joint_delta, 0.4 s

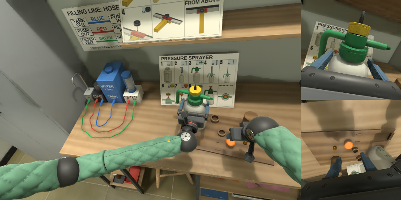R joints 42 74 -69 104 70 -44 18, 703 -507 135, 37 21 -91, -25 96 12, 58. L joints 31 -9 -64 70 -66 -61 -91, 821 -316 183, 100 -1 1, -1 -100 0, 104. Torso joints 939. Base. Camera 276 -404 842, 59 35 -73, 31 -93 -19

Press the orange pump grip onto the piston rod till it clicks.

R485478466456487584325500 L499500501499502499500486 T501 B500500500
